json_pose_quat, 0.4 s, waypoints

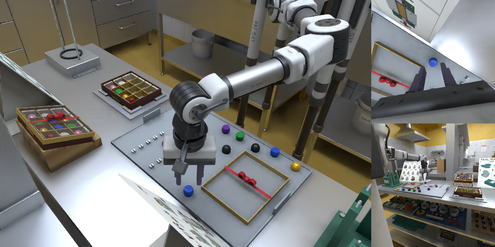R 861 109 62, 0 0 -100, 66 -75 0, 37. Camera 1209 397 604, -59 -50 -63, -66 75 1
{"arm": {"position": [0.861, 0.109, 0.062], "rotation": [0.000, 0.936, 0.353, -0.002], "gripper": 0.037}}

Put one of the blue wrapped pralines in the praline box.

{"arm": {"position": [0.862, 0.109, 0.054], "rotation": [-0.001, 0.936, 0.353, 0.000]}}
